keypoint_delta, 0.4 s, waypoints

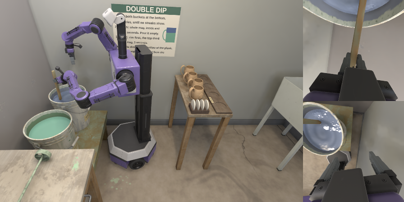R -681 658 1448, 0 100 0, -32 0 95, 94. L -746 725 1208, -81 42 41, -46 -3 -89, 21. Base. Camera 1629, 3 60 80, 100 -5 0

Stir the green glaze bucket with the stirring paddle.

R500500500 L546500569514503524494499486 B500500500
